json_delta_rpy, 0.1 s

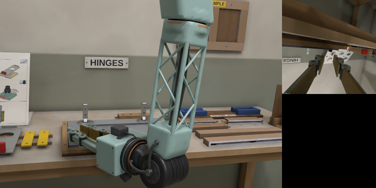R 419 -463 65, 86 50 -4, -50 87 0, 34. Camera -433 -416 377, 94 -26 -21, -26 -97 5

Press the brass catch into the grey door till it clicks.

{"arm": {"position": {"x": 5.3, "y": -6.1, "z": 14.9}, "rotation": {"roll": -3.0, "pitch": 1.4, "yaw": 1.6}}}
